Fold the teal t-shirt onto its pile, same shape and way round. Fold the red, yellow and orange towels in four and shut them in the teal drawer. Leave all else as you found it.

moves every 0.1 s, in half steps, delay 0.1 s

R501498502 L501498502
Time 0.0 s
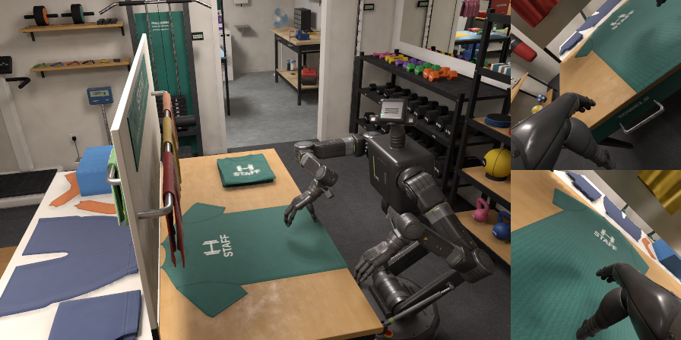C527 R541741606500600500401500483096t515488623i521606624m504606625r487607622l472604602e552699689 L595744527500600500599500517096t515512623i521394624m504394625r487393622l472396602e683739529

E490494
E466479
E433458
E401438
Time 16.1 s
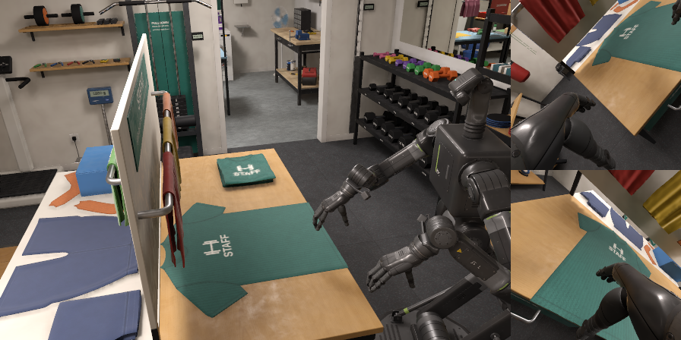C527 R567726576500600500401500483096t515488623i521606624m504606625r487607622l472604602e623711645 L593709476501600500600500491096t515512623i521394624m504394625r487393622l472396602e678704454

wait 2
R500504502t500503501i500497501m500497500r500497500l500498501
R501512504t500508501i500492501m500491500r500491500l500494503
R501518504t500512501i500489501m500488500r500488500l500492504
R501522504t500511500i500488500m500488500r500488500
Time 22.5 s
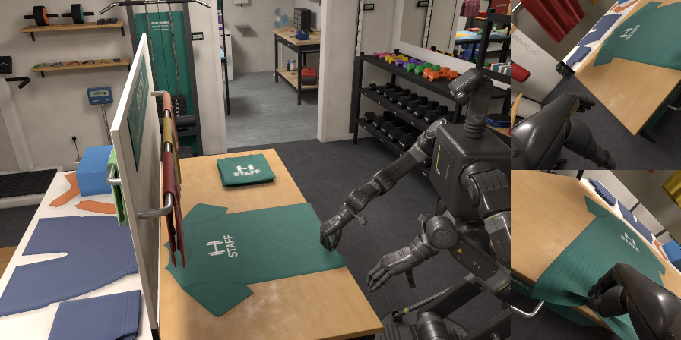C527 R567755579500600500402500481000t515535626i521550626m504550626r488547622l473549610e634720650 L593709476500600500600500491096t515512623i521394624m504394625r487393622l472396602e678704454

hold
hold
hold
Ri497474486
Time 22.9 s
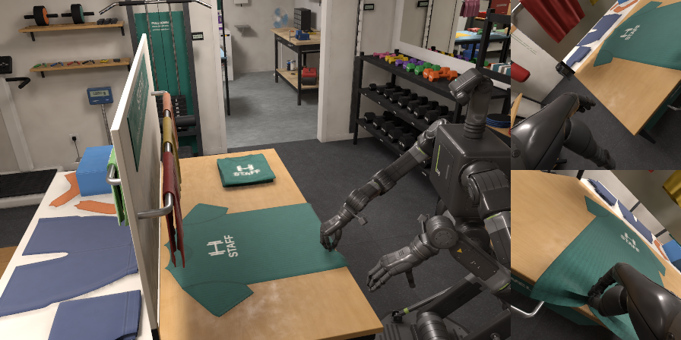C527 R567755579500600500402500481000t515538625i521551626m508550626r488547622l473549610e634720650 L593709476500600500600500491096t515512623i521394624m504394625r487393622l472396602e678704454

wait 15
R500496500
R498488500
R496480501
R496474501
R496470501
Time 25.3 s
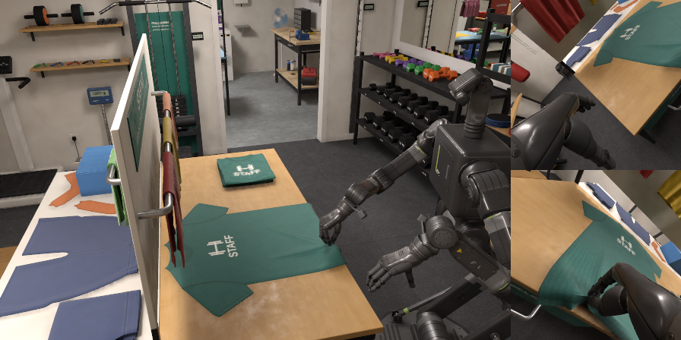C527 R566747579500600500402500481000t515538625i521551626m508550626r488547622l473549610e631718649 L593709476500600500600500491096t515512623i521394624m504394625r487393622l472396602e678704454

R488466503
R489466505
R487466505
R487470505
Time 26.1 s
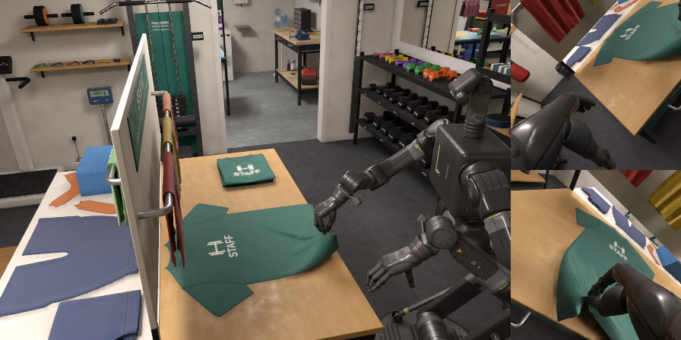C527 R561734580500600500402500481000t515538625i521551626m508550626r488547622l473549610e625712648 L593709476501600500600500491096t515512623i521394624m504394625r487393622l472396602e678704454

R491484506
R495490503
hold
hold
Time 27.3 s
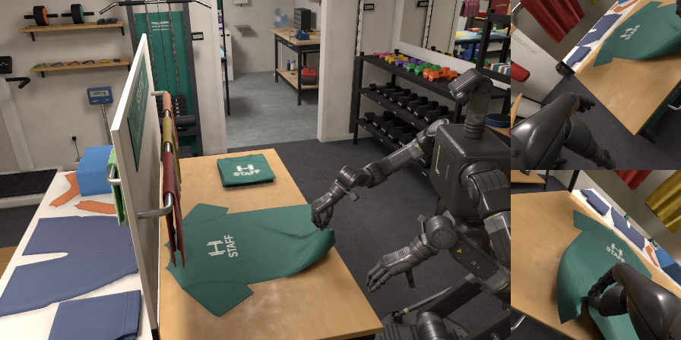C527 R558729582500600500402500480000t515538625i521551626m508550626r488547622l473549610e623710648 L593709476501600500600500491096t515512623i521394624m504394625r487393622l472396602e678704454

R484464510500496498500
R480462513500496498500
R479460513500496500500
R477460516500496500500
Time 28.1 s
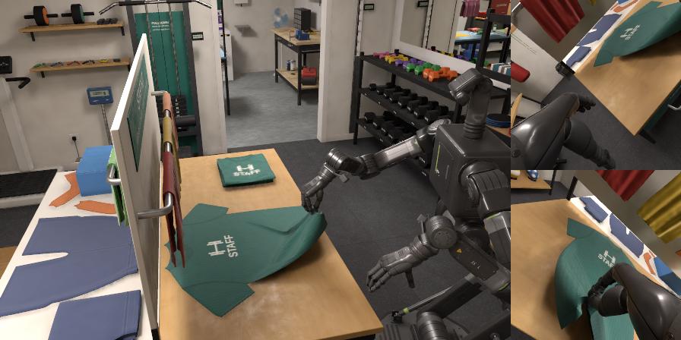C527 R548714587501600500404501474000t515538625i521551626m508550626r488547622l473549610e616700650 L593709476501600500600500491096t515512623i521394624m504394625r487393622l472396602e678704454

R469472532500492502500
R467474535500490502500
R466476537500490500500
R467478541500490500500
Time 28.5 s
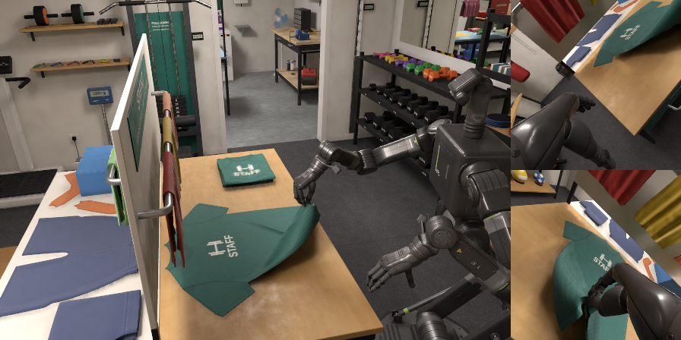C527 R541709594500600500406500467000t515538625i521551626m508550626r488547622l473549610e614695652 L593709476501600500600500491096t515512623i521394624m504394625r487393622l472396602e678704454

R467478541500492500500
R467482543500492500500
R469484542498492500500
R471488544498492500500
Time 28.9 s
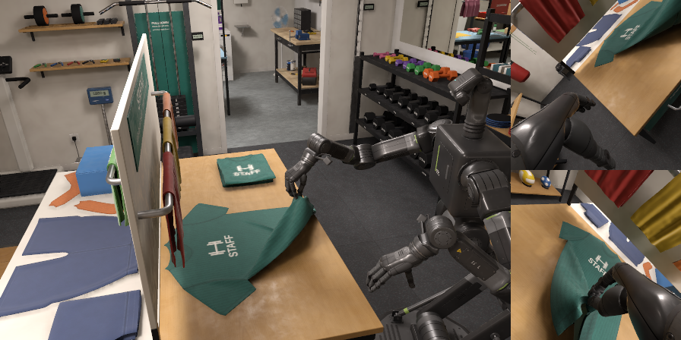C527 R534705602501600500408501461000t515538625i521551626m508550626r488547622l473549610e612690654 L592709476501600500600499491096t515512623i521394624m504394625r487393622l472396602e678704454

R473488541500492502500
R476492539500494502500
R476492537500494502500
R479496534500494500500
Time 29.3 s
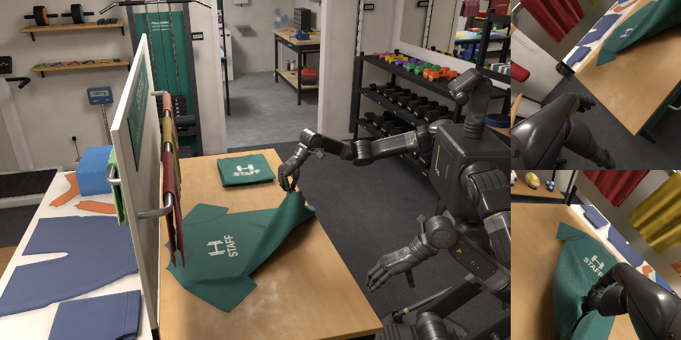C527 R528703610500600500410500456000t515538625i521551626m508550626r488547622l473549610e611687656 L592709476501600500600499491096t515512623i521394624m504394625r487393622l472396602e678704454

R484496528500496500500
R492496518500498500500
R498498509
hold
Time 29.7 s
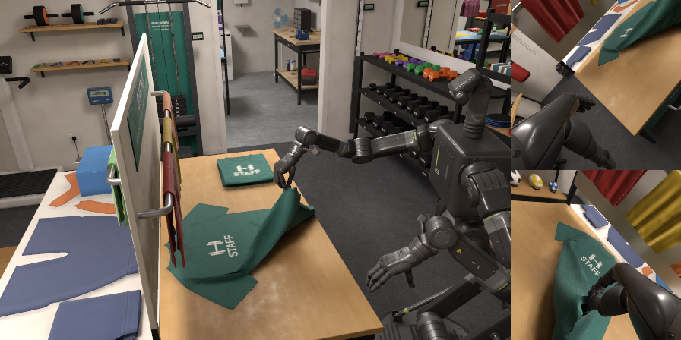C527 R525703615500600500411500454000t515538625i521551626m508550626r488547622l473549610e610684657 L592709476501600500600499491096t515512623i521394624m504394625r487393622l472396602e678704454

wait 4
R502498501
R504498501
hold
hold
hold
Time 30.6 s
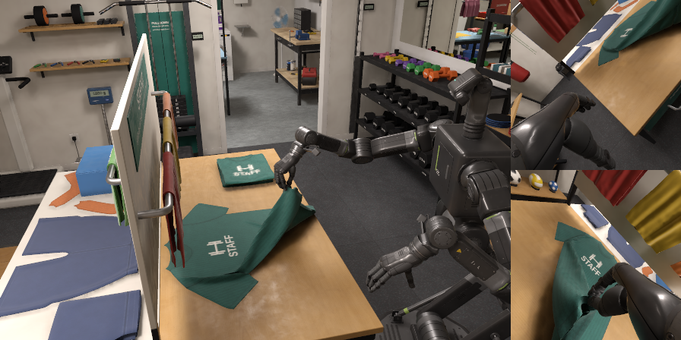C527 R525703615500600500411500454000t515538625i521551626m508550626r488547622l473549610e611685657 L592709476501600500600499491096t515512623i521394624m504394625r487393622l472396602e678704454

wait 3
R502496500500498500500 B501500499
R503496497 B502500498
R505498495500498500500 B503501496
R506500492 B504501495
R507500488500498500500 B505501494
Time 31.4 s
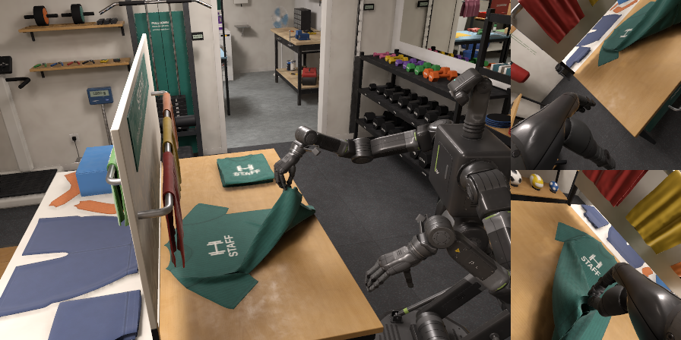C527 R525703615500600500411500454000t515538625i521551626m508550626r488547622l473549610e610685657 L591709476501600500600500490096t515512623i521394624m504394625r487393622l472396602e676704454

R509498487500496500500 B506502493
R511498487500496500500 B507502491
R512498482500496500500 B508502490
R513498480500496500500 B508502489
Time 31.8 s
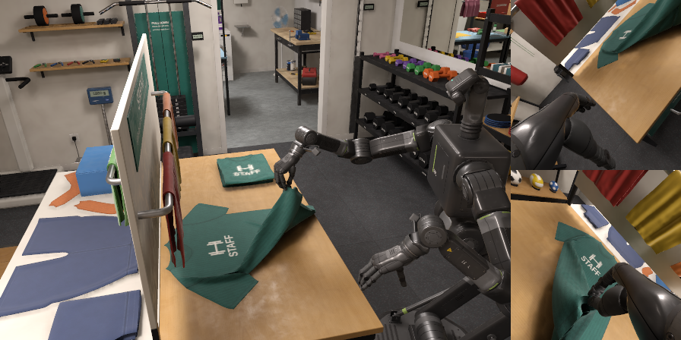C527 R525703615500600501411500454000t515538625i521551626m508550626r488547622l473549610e610685658 L586709478501600500599500488096t515512623i521394624m504394625r487393622l472396602e671704453

R515498479500496500500 B509502488
R516498477498494501500 B510502488
R517500474498494499500 B511503487
R516500472499494498500 B512503485
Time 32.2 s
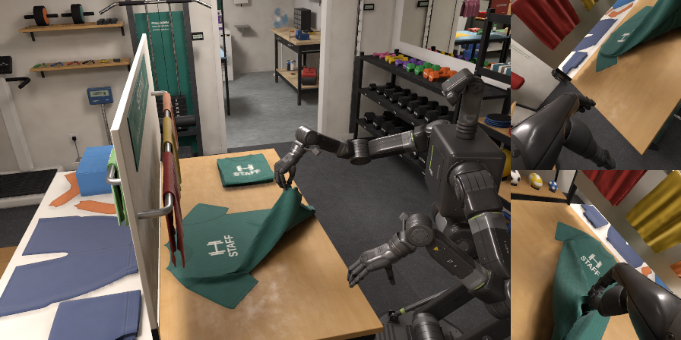C527 R525703615500600500411500454000t515538625i521551626m508550626r488547622l473549610e609687659 L579709481501600500599500484096t515512623i521394624m504394625r487393622l472396602e662704453

R517498469500494500500 B513503484
R520498470500492500500 B513503484
R521498469500492500500 B513503483
R522498467500492500500 B514503482
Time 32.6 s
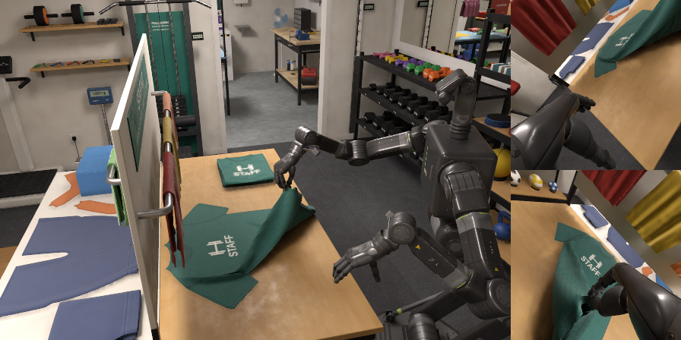C527 R525703615500600500411500454000t515538625i521551626m508550626r488547622l473549610e607688660 L569710485501600500598499480096t515512623i521394624m504394625r487393622l472396602e651704454

R521498466500492500500e500502496 B515503482
R523498465500492500500 B515504482
R522498465500492500500 B515504481
R523500462499492498500 B516504480
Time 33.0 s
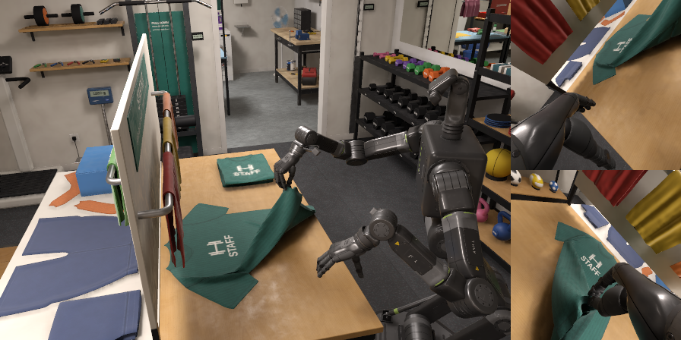C527 R525703615500600500411500454000t515538625i521551626m508550626r488547622l473549610e605689662 L557709491501600500597500474096t515512623i521394624m504394625r487393622l472396602e638704455

R524498461499492498500 B516504480
R524498462500492500500 B516504479
R526498461500490500500 B516503479
R525498461498490501500 B517503480
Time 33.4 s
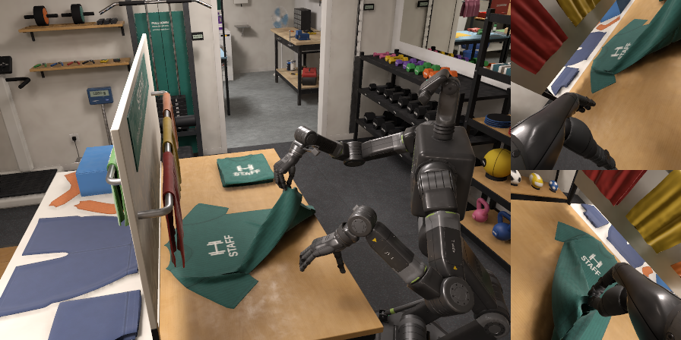C527 R525703615500600501411501454000t515538625i521551626m508550626r488547622l473549610e604691664 L545710498501600500595499468096t515512623i521394624m504394625r487393622l472396602e623704457

R524498460497492499500 B517504480
R524498460499492498500 B517504479
R524498461500492500500 B516504479
R526498462500490500500 B516504480
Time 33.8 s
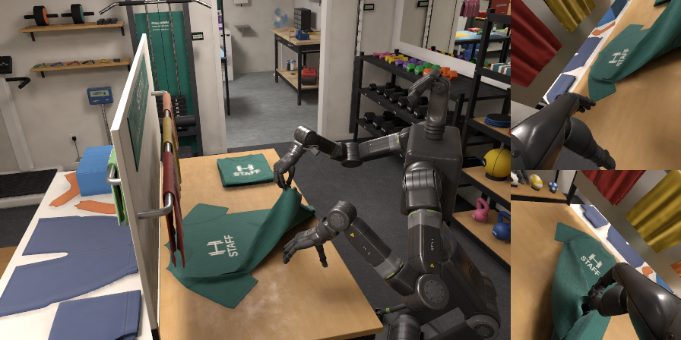C527 R524703615501600500411501454000t515538625i521551626m508550626r488547622l473549610e601693665 L533709506501600500593499462096t515512623i521394624m504394625r487393622l472396602e608704460

R527498463500490500500 B516504480
R523498462500492500500 B516503480
R524498463500492500500 B516503481
R523498466500492500500 B515504482
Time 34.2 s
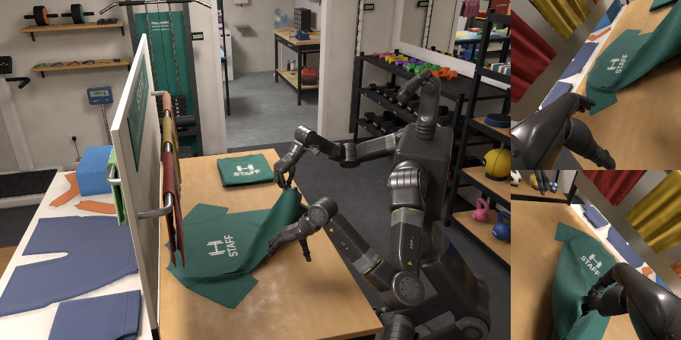C527 R525703615500600500411500454000t515538625i521551626m508550626r488547622l473549610e599694667 L522709514501600500590499457096t515512623i521394624m504394625r487393622l472396602e594704464

R522498465500492500500 B514504482
R522498465500494500500 B514503482
R522498466500494500500 B514503483
R519498473499494498500 B513503484
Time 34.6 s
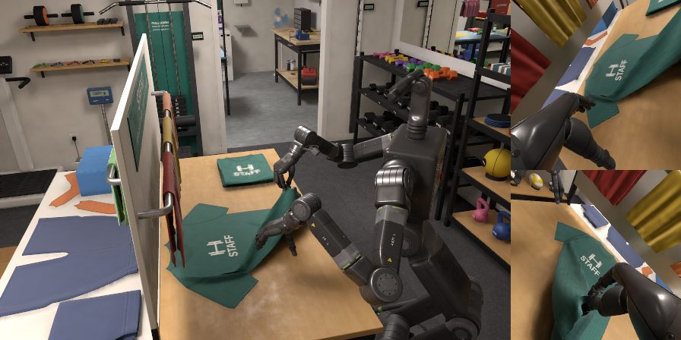C527 R524703615500600500411500454000t515538625i521551626m508550626r488547622l473549610e597696669 L512710522501600500588499452096t515512623i521394624m504394625r487393622l472396602e581704468

R518498474499492498500 B512503485
R517498473500492500500 B511503485
R517498473500494500500 B511503486
R518498475500496500500 B510502488
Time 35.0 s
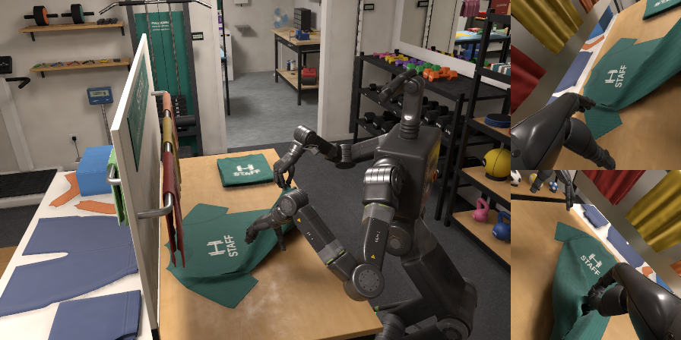C527 R524703616501600500411501454000t515538625i521551626m508550626r488547622l473549610e595697670 L504709530501600500585499447096t515512623i521394624m504394625r487393622l472396602e570704472

R515498477500496500500 B509502489
R513498481500496500500 B508502489
R512498484500496500500 B508502490
R511498485500496500500 B507502492
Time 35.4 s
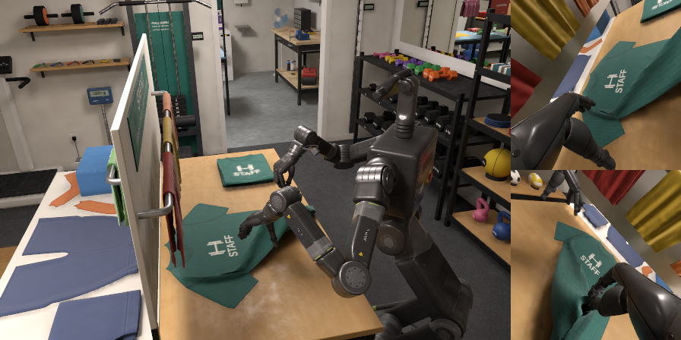C527 R524703616501600500411501454000t515538625i521551626m508550626r488547622l473549610e594697671 L498709536501600500583499444096t515512623i521394624m504394625r487393622l472396602e562704476

R510498488500496500500 B506501493
R509498489 B504501494
R509498492499498501500 B503501495
R507498493 B503501497
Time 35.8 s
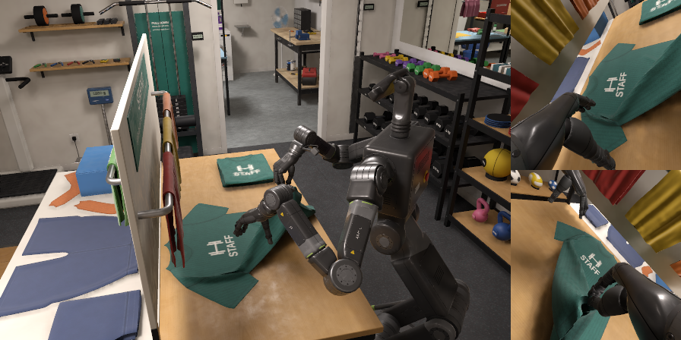C527 R524703616501600500411501454000t515538625i521551626m508550626r488547622l473549610e593698671 L494710540501600500582499443096t515512623i521394624m504394625r487393622l472396602e557704478

R504498496 B502500498
hold
hold
hold
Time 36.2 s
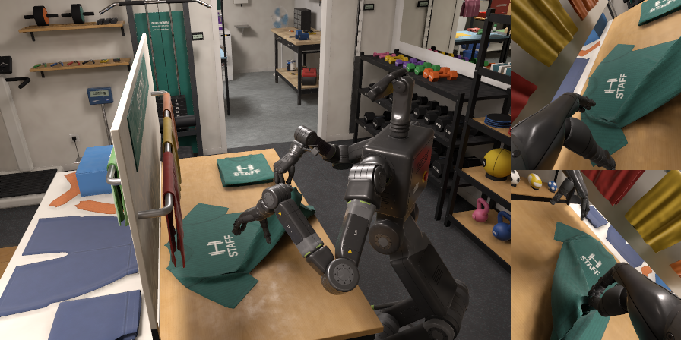C527 R524703616500600500411500454000t515538625i521551626m508550626r488547622l473549610e593698672 L493710541501600500581499442096t515512623i521394624m504394625r487393622l472396602e556704479

hold
hold
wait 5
E506500
E526500
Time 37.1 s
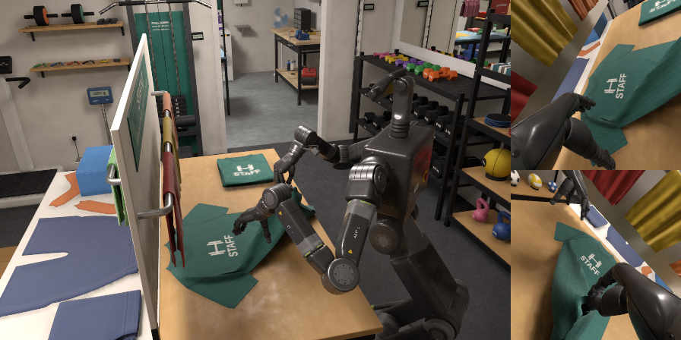C527 R524703616500600500411500454000t515538625i521551626m508550626r488547622l473549610e593698672 L494709541501600500581500442096t515512623i521394624m504394625r487393622l472396602e556704479

E558500
E589500
E607500
E606500
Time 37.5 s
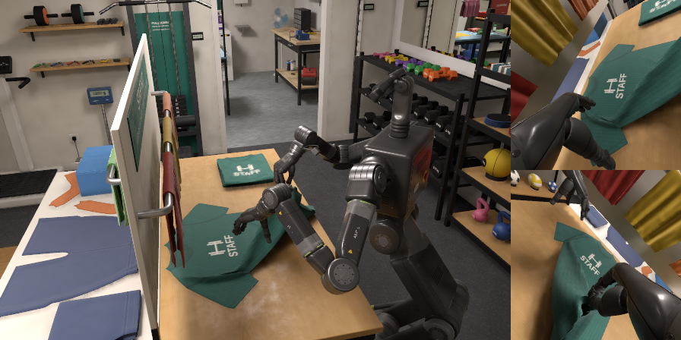C527 R524703616500600500411500454000t515538625i521551626m508550626r488547622l473549610e593698672 L494709541501600500581500442096t515512623i521394624m504394625r487393622l472396602e556704479

E586500
E553500
hold
hold
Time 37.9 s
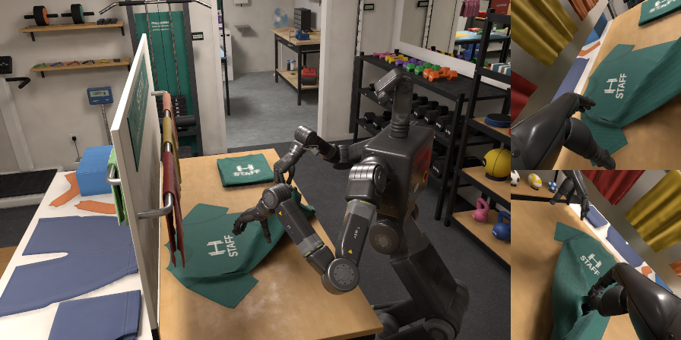C527 R524703616500600500411500454000t515538625i521551626m508550626r488547622l473549610e593698672 L494709541501600500581500442096t515512623i521394624m504394625r487393622l472396602e556704479

hold
hold
hold
hold
L488504504498502502500t500497501i500503501m500503500r500503500l500502501
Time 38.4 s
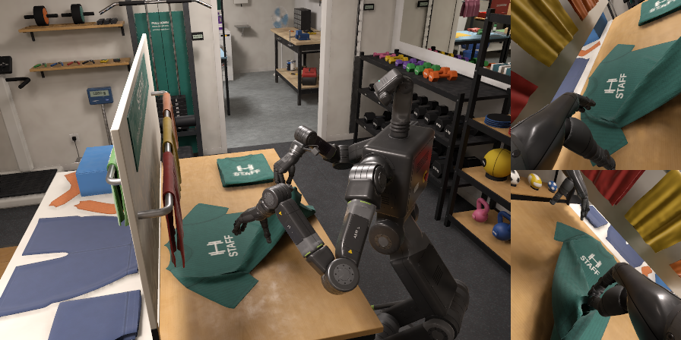C527 R524703616500600500411500454000t515538625i521551626m508550626r488547622l473549610e593698672 L494709541501600500581500442096t515512623i521394624m504394625r487393622l472396602e556704479

L474510505497506504500t500492501i500508501m500509500r500509500l500506503
L466514504495508507500t500488501i500511501m500512500r500512500l500508504
L462518505495508507500t500488500i500512500m500512500r500512500
L456520506495508507500t500489500i500511500m500512500r500512500l500504502
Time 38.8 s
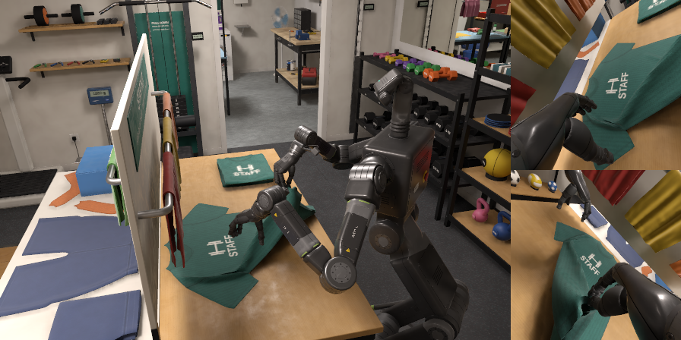C527 R524703616500600500411500454000t515538625i521551626m508550626r488547622l473549610e593698672 L488712541498600497579500439083t515502625i521404626m504404625r488403622l472402606e554703479

L452520506495508509500t500488500i500511500m500512500r500512500l501507503
L448522507493510509500t500493500i500511500m500512500r500511500l501512503
L446526507493512509500t500487500i500505500m500502500r500505500
L444528507493512511500t500499500i500501500m500501500l500503500
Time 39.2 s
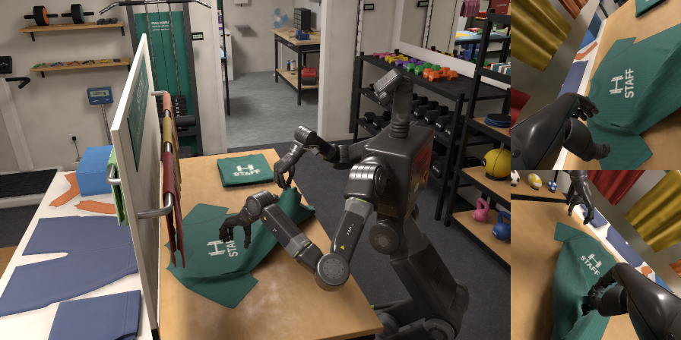C527 R524703616500600500411500454000t515538625i521551626m508550626r488547622l473549610e593698672 L477717542492599493574501433057t515490624i521418626m504418625r488418622l473413609e550701480

L441528508493512511500t499500500i500501500m500501500r500502500l500503500
L439530508493512511500t501486498i500510499m500507499
L439532508493512511500t500499500i500502500m500502500l500502500
L439532508492514513500t501491499i500505499m500503499l500501500
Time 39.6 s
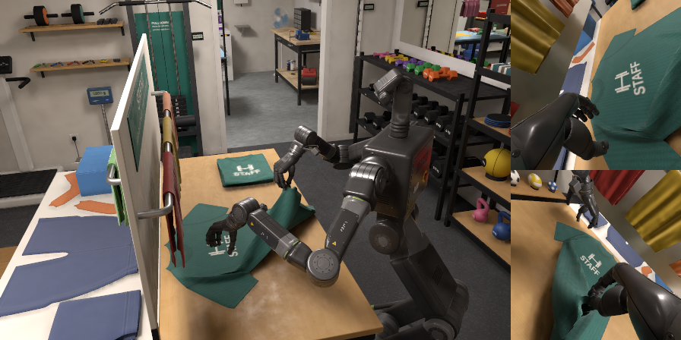C527 R524703616500600500411500454000t515538625i521551626m508550626r488547622l473549610e593698672 L464724543485598489568502427044t515481624i521424625m504421625r488420622l473417609e544698482

L437532508492514513500t500506500i500496500m500499500
L437534508493512511500t500504500
L437534508495510509500m500499501
L439534508497510508500
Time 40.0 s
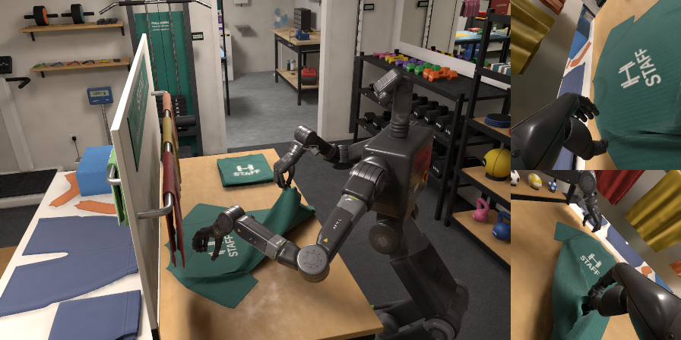C527 R524703616500600500411500454000t515538625i521551626m508550626r488547622l473549610e593698672 L449732544476596485561503421048t515484624i521421625m504421625r488420622l473418609e538698488

L442532508499508506500
L444530507499508506500
L446530507497508506500
L450528507497508506500
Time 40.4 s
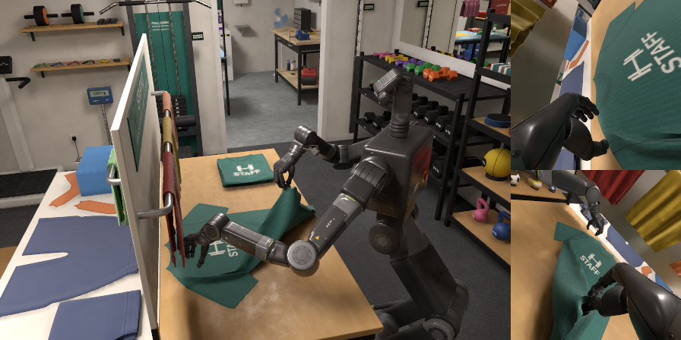C527 R524703616500600500411500454000t515538625i521551626m508550626r488547622l473549610e593698672 L436739545472595485555504417050t515485624i521421625m504421626r488420622l473418609e531701497

L454526506499506506500
L461524507499506506500
L464522505499506506500
L468518504499504504500
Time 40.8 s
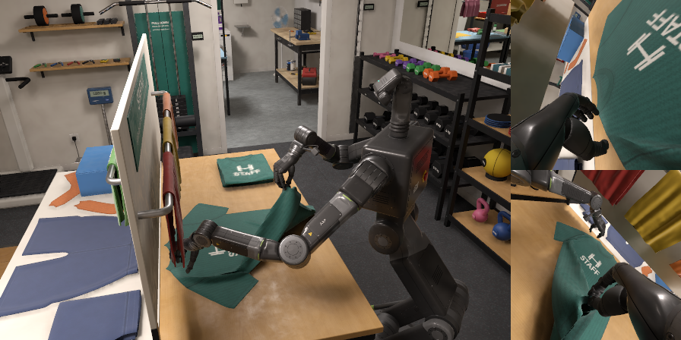C527 R524703616500600500411500454000t515538625i521551626m508551626r488547622l473549610e593698672 L426745547468593485551504414050t515485624i521421625m504421626r488420622l473418609e526702506

L474514503499504504500
L486508502
hold
hold
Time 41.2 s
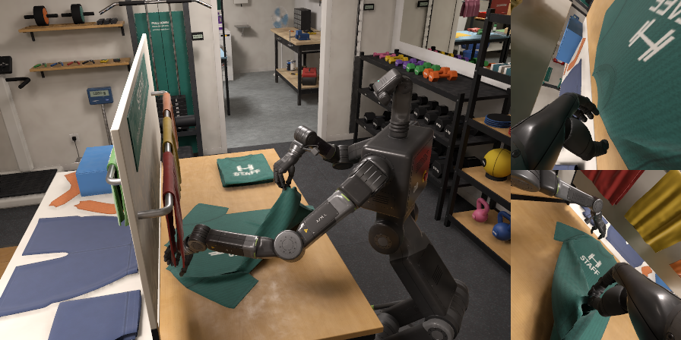C527 R524703616500600500411500454000t515538625i521551626m508551626r488547622l473549610e593698672 L421749547465593485549504413050t515485624i521421625m504421626r488420622l473418609e522701513

hold
hold
hold
L504492501
hold
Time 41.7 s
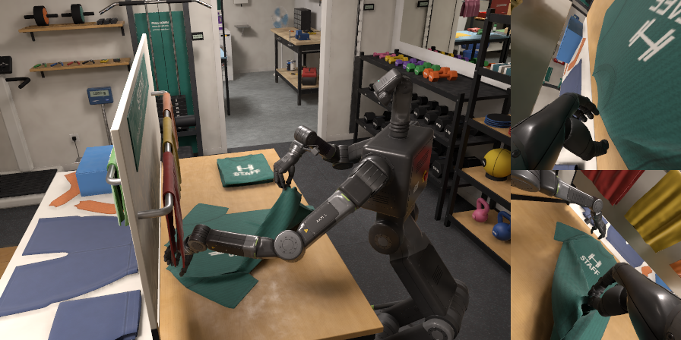C527 R524703616500600500411500454000t515538625i521551626m508551626r488547622l473549610e593698672 L421749547465593485549505413050t515485624i521421625m504421626r488420622l473418609e522701512

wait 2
L502496500
hold
L502502502
L504508501
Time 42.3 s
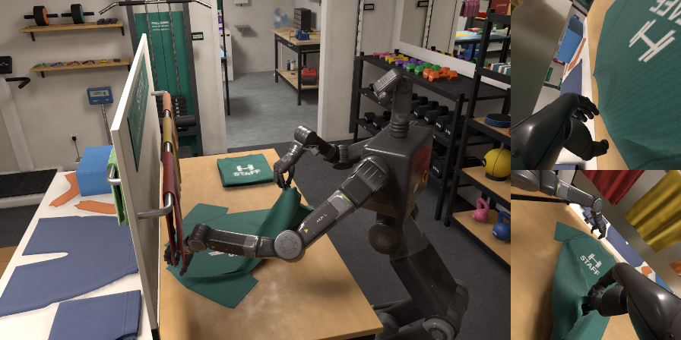C527 R524703616500600500411500454000t515538625i521551626m508550626r488547622l473549610e593698672 L421748547465593485549505413050t515485624i521421625m504421626r488420622l473418609e522701512

L504512501
L504514499
L504516501
L502516502
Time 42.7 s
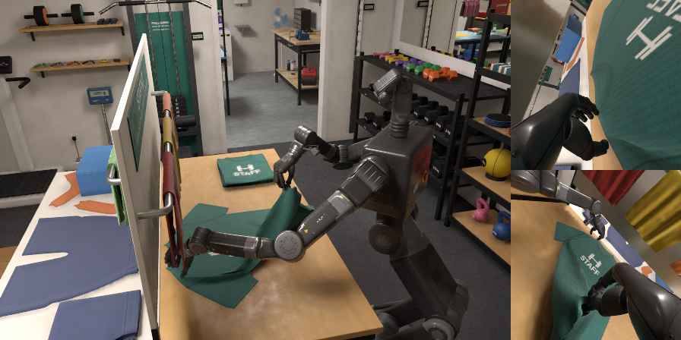C527 R524703616500600500411500454000t515538625i521551626m508550626r488547622l473549610e593698672 L422751547465593485549504413050t515485624i521421625m504421626r488420622l473418609e523702513

L502514502
L504510501
L504506501
hold
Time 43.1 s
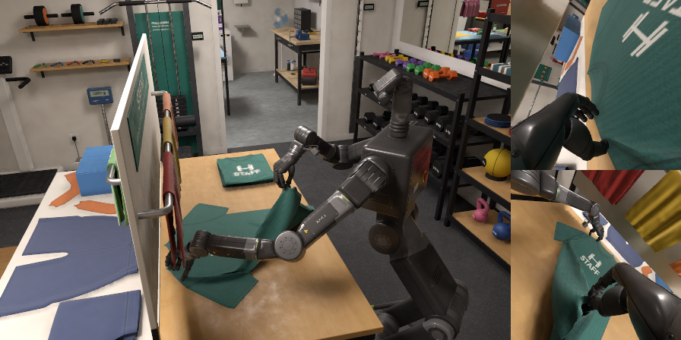C527 R524703616500600500411500454000t515538625i521551626m508550626r488547622l473549610e593698672 L422755547465593485549505413050t515485624i521421625m504421626r488420622l473418609e523703514

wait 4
L502500500t500501501
Li500500501
hold
hold
Lt500501500
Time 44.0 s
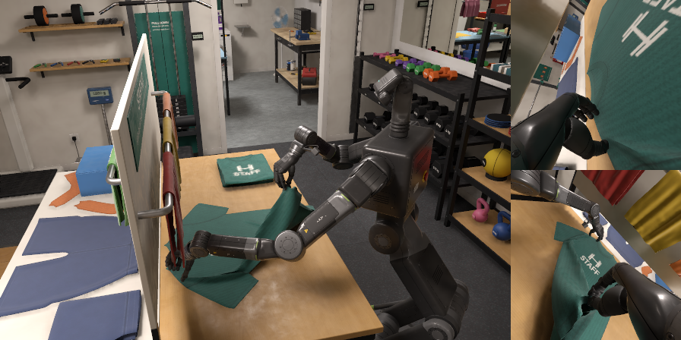C527 R524703616500600500411500454000t515538625i521551626m508550626r488547622l473549610e593698672 L422755547465593485549504413050t515485625i521421626m504421626r488420622l473418609e523703515

Lt500498500i500504500m500503500r500503500l500502500
Lt500495500i500506500m500505500r500505500l500504500
Li500506500m500505500r500505500
Lt500495500i500507500m500505500r500505500l500504500
Lt501495500i500508500m500505500r500505500l500504500
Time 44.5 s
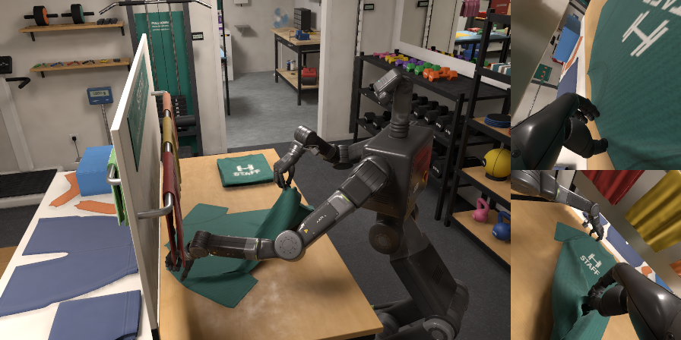C527 R524703616500600500411500454000t515538625i521551626m508550626r488547622l473549610e593698672 L422755547465593485549505413042t514482625i521425626m504425626r488425622l473421609e523703515

Lt501495499i500508499m500505499r500505500l500504500
Lt500494500i500509499m500505500r500505500l500504500
Lt500494500i501508499m500505500r500505500l500504500
Lm500504500r500505500l500504500
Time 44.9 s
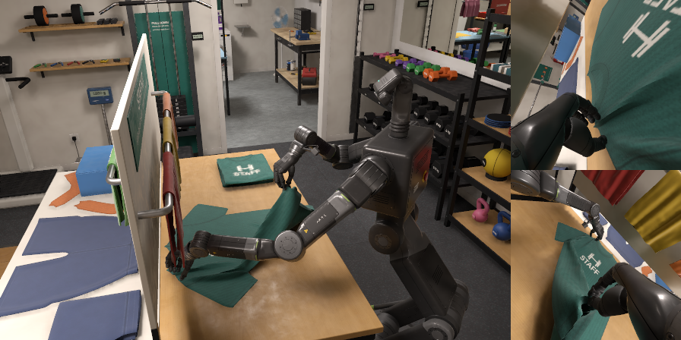C527 R524703616500600500411500454000t515538625i521551626m508551626r488547622l473549610e593698672 L422755547465593486549505413030t515477625i520433626m504432625r488431622l473426609e523703515

Lt500494500i500506500m500505500r500505500l500504500
Lt500494500i500505500m500505500r500505500l500505500
Lt500494500i500506500m500505500r500505500l500505500
Lt500494500i500507500m500505500r500505500l500505500
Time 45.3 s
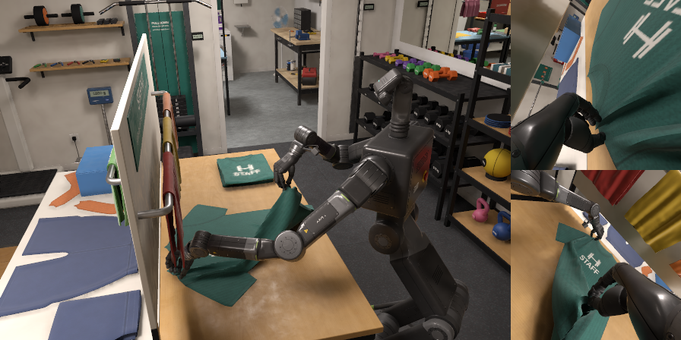C527 R524703616500600500411500454000t515538625i521551626m508551626r488547622l473549610e593698672 L422755547465593486549505413018t515470625i521438626m504438625r488437622l473432609e523703515

Lt500494499i500507499m500505500r500505500l500505500
Lt500494499i500508499m500505500r500505500l500505500
Lt500494500i500508499m500505500r500505500l500506500
Li500507499m500505500r500505500l500506500
